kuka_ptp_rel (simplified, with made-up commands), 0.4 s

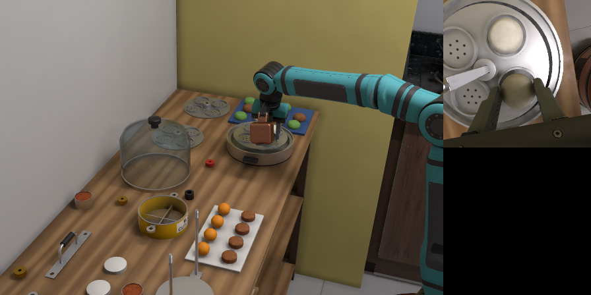R joints 38 5 96 -12 74 -111, 559 -448 88, -6 -21 -98, -97 26 0, 45. Camera 660 1252 1019, 3 -86 -50, -100 -5 3

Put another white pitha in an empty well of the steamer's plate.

PTP_REL {A1 0.01, A2 0.06, A3 0.27, A4 -0.02, A5 -0.33, A6 0.07}
GRIP(43.6)
